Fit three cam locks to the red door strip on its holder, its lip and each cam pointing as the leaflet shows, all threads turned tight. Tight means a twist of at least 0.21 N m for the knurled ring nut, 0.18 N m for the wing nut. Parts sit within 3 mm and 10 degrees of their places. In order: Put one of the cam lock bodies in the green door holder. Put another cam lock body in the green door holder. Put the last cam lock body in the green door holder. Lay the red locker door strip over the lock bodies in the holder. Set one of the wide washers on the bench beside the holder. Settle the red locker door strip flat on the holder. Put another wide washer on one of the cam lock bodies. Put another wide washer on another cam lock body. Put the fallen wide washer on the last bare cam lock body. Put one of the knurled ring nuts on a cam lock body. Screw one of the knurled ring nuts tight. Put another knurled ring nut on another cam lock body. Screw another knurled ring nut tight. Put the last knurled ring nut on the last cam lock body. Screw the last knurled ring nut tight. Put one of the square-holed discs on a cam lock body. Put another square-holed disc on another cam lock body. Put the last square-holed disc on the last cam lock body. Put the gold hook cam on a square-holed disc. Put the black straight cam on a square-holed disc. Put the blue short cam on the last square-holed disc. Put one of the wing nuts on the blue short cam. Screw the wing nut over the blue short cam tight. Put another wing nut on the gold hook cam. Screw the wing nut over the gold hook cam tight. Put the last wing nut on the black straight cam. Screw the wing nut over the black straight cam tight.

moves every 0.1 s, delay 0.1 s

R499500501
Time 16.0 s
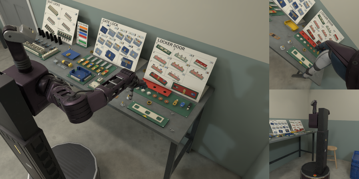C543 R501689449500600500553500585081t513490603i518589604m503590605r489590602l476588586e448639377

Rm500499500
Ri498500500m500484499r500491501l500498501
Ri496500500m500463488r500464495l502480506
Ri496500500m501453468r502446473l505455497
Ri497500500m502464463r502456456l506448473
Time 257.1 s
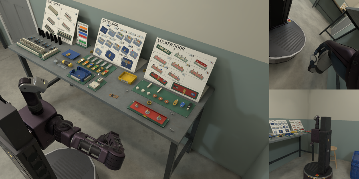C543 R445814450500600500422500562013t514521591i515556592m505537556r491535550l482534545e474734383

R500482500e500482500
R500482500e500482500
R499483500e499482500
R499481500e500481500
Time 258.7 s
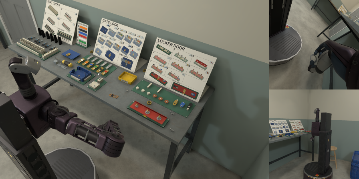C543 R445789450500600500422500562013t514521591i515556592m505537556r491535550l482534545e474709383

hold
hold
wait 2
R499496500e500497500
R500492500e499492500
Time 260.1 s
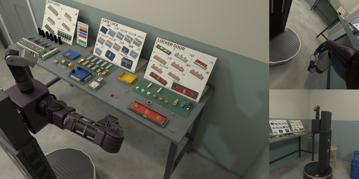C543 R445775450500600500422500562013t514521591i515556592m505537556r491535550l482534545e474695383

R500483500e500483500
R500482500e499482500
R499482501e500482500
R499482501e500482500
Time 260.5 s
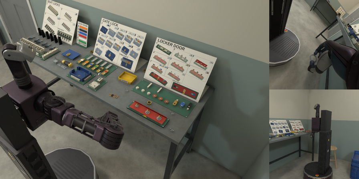C543 R445768450500600500422500562013t514521591i515556592m505537556r491535550l482534545e474688383

R499481501e500482500
R499482500e500482500
R499483500e500482500
R499482500e500482499
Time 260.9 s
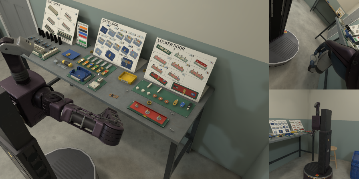C543 R445761450500600500422500562013t514521591i515556592m505537556r491535550l482534545e474681383

R499482501e499483499
R499482501e499483499
R500481500e500482500
R500481500e500481500
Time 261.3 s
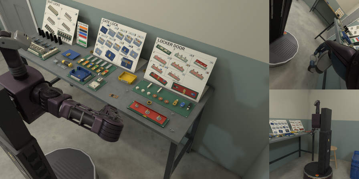C543 R445754450500600500422500562013t514521591i515556592m505537556r491535550l482534545e473674382

R499482501e500482500
R499483501e499483501
R499481501e500481500
R499480500e500480500
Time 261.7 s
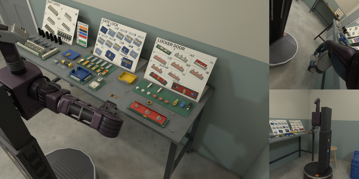C543 R445746450500600500422500562013t514521591i515556592m505537556r491535550l482534545e474667383

R499481501e500481500
R499482501e500482500
R499481500e500482499
R499482500e499482499
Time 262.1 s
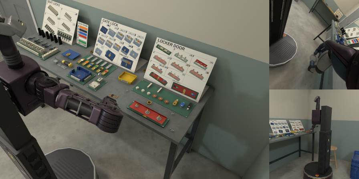C543 R445739450500600500422500562013t514521591i515556592m505537556r491535550l482534545e474659383

R499483501e500483500
R499482501e500483500
R500482501e499482500
R499481500e499481499
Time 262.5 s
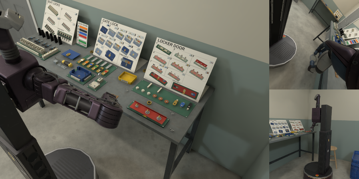C543 R445732450500600500422500562013t514521591i515556592m505537556r491535550l482534545e474652383

R499481500e500480500
R499479501e500479500
R499479501e500479500
R499478501e500479499
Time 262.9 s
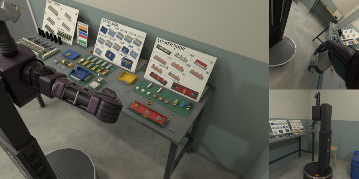C543 R445724450500600500422500562013t514521591i515556592m505537556r491535550l482534545e474644383

R499479501e500480499
R499481500e499481500
R499481500e500481500
R499481500e500481500
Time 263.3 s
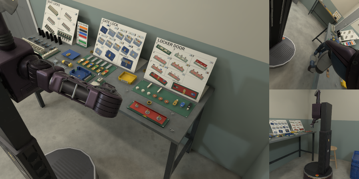C543 R445716450500600500422500562013t514521591i515556592m505537556r491535550l482534545e474636383

R499482501e500482500
R499483501e500483500
R499485501e500484501
R499488501e501485502
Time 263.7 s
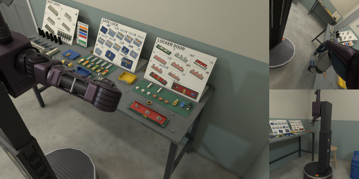C543 R445709450500600500422500562013t514521591i515556592m505537556r491535550l482534545e474629383

R499492501e501488502
hold
R499498501
hold
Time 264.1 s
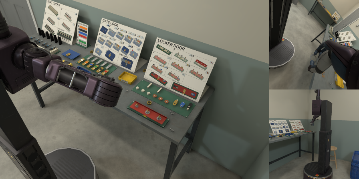C543 R445707450500600500422500562013t514521591i515556592m505537556r491535550l482534545e474626384

hold
hold
B502499500
B510494500
